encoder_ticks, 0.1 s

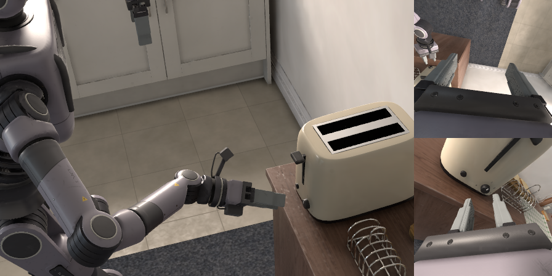R joints 36 62 -67 107 -19 -53 -136, 546 -366 54, 92 -19 -33, 14 -63 76, 38. L joints 132 -4 -91 72 -49 98 -100, 335 -68 386, 0 0 -100, 0 100 0, 94. Torso joints 382. Camera 233 -1410 1185, 12 75 -65, 97 -23 -9
2455,2750,1289,3261,1828,1443,498,38,3550,1997,1018,2870,1494,3168,907,94,382

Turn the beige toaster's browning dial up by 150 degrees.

2466,2707,1312,3185,1845,1478,544,38,3550,1997,1018,2870,1494,3168,907,94,382
